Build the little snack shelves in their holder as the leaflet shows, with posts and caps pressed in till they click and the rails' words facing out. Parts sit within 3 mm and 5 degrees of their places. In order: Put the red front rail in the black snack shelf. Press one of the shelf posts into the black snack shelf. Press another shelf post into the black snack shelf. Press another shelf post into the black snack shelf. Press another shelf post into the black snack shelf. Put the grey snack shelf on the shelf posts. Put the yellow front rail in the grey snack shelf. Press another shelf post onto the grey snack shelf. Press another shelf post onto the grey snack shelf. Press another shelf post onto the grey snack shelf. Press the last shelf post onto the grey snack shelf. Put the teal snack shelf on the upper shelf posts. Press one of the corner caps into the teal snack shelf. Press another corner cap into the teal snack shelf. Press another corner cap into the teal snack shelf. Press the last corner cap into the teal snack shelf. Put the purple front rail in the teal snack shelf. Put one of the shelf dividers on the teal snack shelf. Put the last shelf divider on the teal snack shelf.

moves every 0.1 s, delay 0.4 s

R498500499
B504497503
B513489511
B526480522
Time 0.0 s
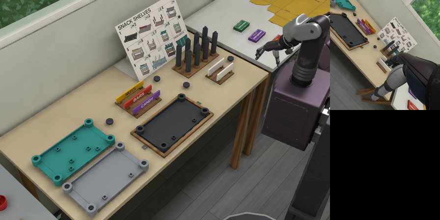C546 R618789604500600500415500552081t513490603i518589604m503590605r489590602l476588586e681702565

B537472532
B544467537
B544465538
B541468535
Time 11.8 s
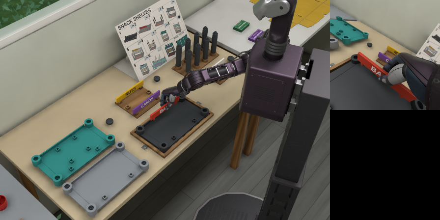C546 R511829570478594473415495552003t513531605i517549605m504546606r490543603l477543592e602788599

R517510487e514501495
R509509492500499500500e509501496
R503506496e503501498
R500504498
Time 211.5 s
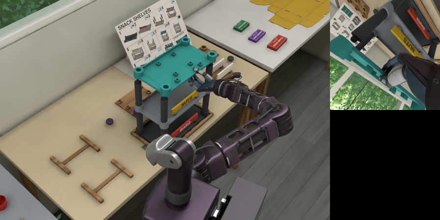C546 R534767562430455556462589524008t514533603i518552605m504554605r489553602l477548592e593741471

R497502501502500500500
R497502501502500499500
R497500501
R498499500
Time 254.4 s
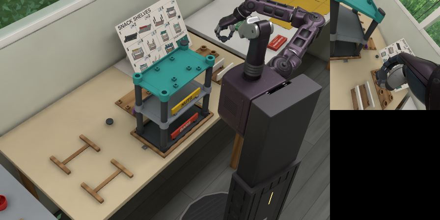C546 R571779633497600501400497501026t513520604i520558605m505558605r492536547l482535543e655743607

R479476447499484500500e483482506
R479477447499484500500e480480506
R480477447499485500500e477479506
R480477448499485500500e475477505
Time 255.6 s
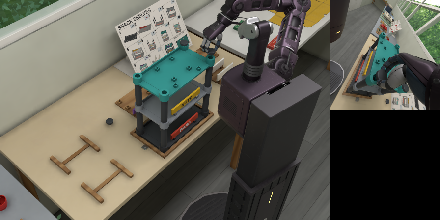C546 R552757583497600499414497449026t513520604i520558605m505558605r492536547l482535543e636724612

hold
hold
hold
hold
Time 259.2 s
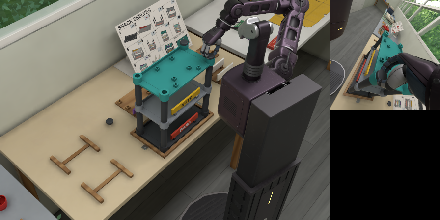C546 R552763583497600499415497447025t513521604i520558605m506558605r492536547l482535543e636726612

Rt500499500i500501500m500501500
Rt500497500i500503500m500503500
Rt500496500i500505500m500505500
Rt500492500i500508500m500508500r500500503l500500501
R499500499t500494500i500505500m500505500r500499503l500498505
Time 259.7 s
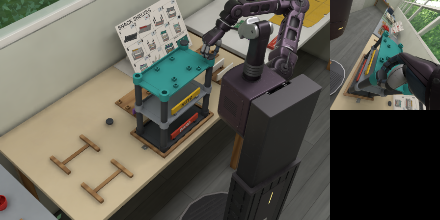C546 R552764583497600499415497447026t513520604i520558605m506558605r492536547l482535543e636727613

Rt500497500r500498506l500499504
R499499499t500496500i500504500m500504500r500499504l500499502
R499494499l501500501
R500487500500501500500r500500502l500500501
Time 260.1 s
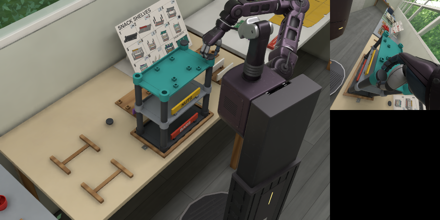C546 R552764583497600499415497447039t513514604i520565605m506565605r492536548l482535544e636727613

R501477508500502500500
R503470517500504500500r500500502l500500501
R505468525500505500500l501500502
R506471527500505500500r500500501
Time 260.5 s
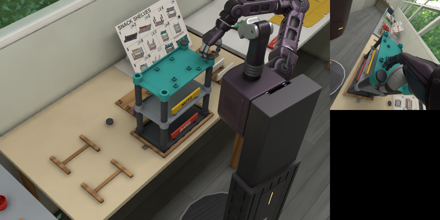C546 R552762583497600499415497448048t513509604i520569605m506570605r492534553l482533547e636726612

R505478523500504500500e505496496
R503486515
R501493507
hold
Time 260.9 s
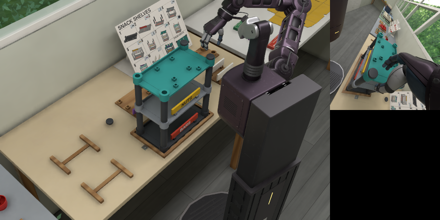C546 R554751591497600499412497452049t513509604i520570605m506570605r492534555l482533549e638725611

hold
hold
R498500499
R492501504500502501500
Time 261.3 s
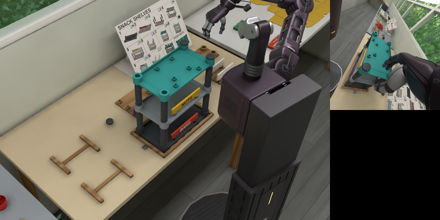C546 R555746596497600499411497454049t513509604i520570605m506570605r492534555l482533550e638724610

R482503513499504502500
R469506525499506503500
R457512535498508503500
R446520544498511504500e460514517
R438531552498513504500e453523519
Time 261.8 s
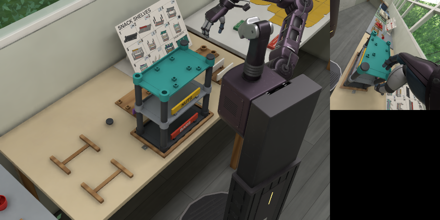C546 R552747598496600498410495457049t513509604i520570605m506570605r492534555l482533550e636724611

R434545557498515504500e447531518
R434559557499516504500e446537514
R437574554500516503500e443547510
R443586547501516501500e444553504
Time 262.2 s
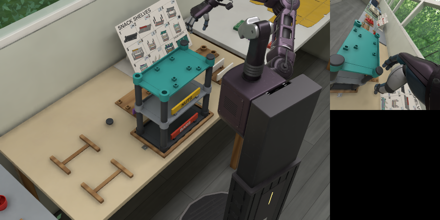C546 R533754615491600496405490469049t513509604i520570605m506570605r492534555l482533550e621728617

R452596538501516499500e448557498
R463598527502515497500e453557491
R473598517502513496500e459556485
R483589508503511496500e468550483
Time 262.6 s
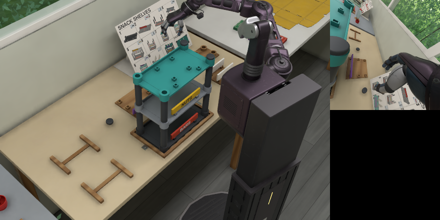C546 R508781636488599495401487489049t513509604i520570605m506570605r492534555l482533550e599745621

R491579500503509496500e475544483
R496563496502507496500
R499543495501505497500
R500523497
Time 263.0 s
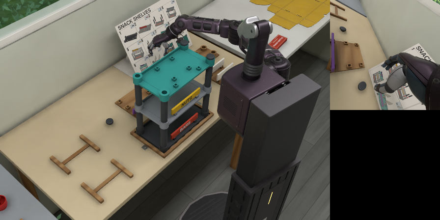C546 R497818645493600498400493506049t513509604i520570605m506570605r492534555l482533550e582766616

R500509498501501499500
hold
hold
hold
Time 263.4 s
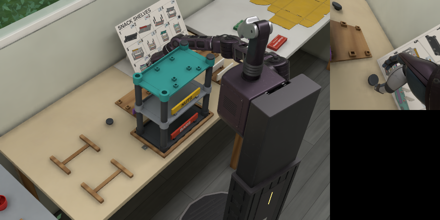C546 R496837644497600499401497513049t513509604i520570605m506570605r492534555l482533550e577776611

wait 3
R501498498
hold
R500499499
hold
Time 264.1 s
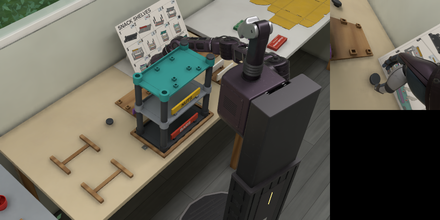C546 R496838644497600500401497514049t513509604i520570605m506570605r492534555l482533550e576777611

hold
R500503498
R501508498
R501515498
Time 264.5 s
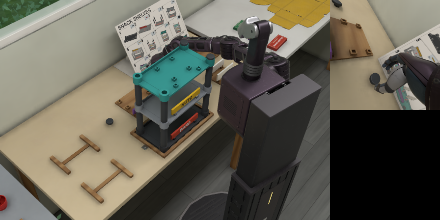C546 R496838644497600500401497514049t513509604i520570605m506570605r492534555l482533550e576776611

R500518499
R499516499
R499512499
R500506499
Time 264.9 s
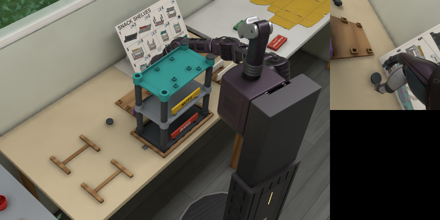C546 R497841643497600500401497514049t513509604i520570605m506570605r492534555l482533550e576778610

hold
R500499499
Rt500506500i500494500m500494500
Rt500512500i500488500m500488500
